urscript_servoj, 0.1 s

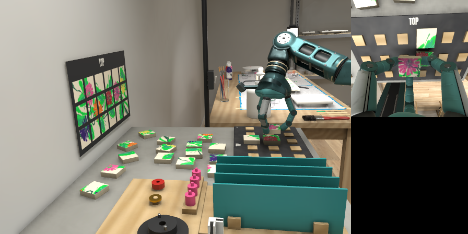R joints 39 17 95 43 -110 99, 423 -183 79, 0 0 -100, -53 -85 0, 50, tips 0 -35 152, 31 18 152, -26 15 151. Torso joints 789. Base. Camera 531 713 366, 19 -94 -27, -98 -19 -5
servoj([0.6735, 0.2947, 1.6502, 0.7507, -1.9251, 1.7341])
rq_move(168)
set_thumb([0.000, -0.035, 0.152])
set_index([0.031, 0.018, 0.152])
set_middle([-0.026, 0.015, 0.151])
set_torso([0.789])
set_base([0.000, 0.000, 0.0000])

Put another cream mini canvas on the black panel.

servoj([0.6882, 0.3052, 1.6322, 0.7504, -1.9290, 1.7181])
rq_move(195)
set_thumb([0.000, -0.021, 0.147])
set_index([0.016, 0.004, 0.146])
set_middle([-0.017, 0.009, 0.148])
set_base([0.000, 0.000, 0.0001])
